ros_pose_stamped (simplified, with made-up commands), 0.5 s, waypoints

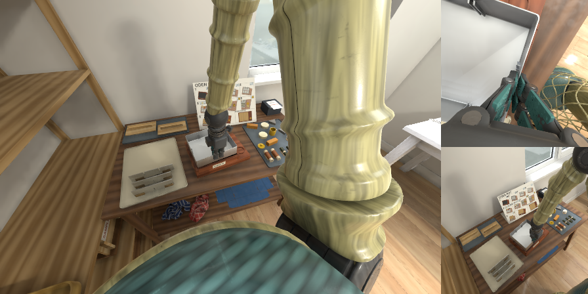R 519 -285 120, 6 -5 -100, -99 14 -7, 3. Head -33 46. Camera 118 -44 650, 59 -38 -72, -54 -84 0
pose: {position: {x: 0.5190, y: -0.2851, z: 0.1197}, orientation: {x: -0.655, y: 0.755, z: -0.039, w: 0.008}}
gripper: {position: 0.0029}
head: {pan: -0.570, tilt: 0.798}

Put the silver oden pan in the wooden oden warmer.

pose: {position: {x: 0.5197, y: -0.2869, z: 0.1130}, orientation: {x: -0.654, y: 0.756, z: -0.017, w: 0.013}}
gripper: {position: 0.0003}
head: {pan: -0.568, tilt: 0.798}
